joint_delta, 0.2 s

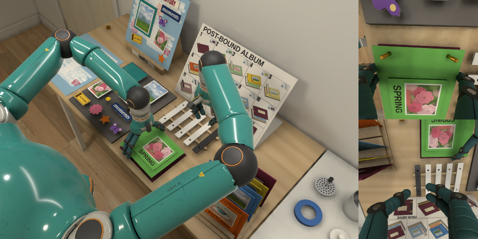R joints 127 56 -85 82 107 -90 -33, 573 -130 173, 1 1 -100, 6 100 1, 30, tips 0 -24 145, 12 23 147, -12 23 146. L joints 119 47 -91 110 -86 73 81, 437 31 21, 0 -2 -100, 99 -10 0, 126, tips 0 83 141, 12 -84 140, -12 -84 140. Torso joints 387. Base. Camera 46 -483 963, 46 41 -79, 67 -74 1

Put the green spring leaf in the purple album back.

R501500500500500499500499t500500500i500499500m500500500 L497497493497493491500500t500473509i500519508m500521508
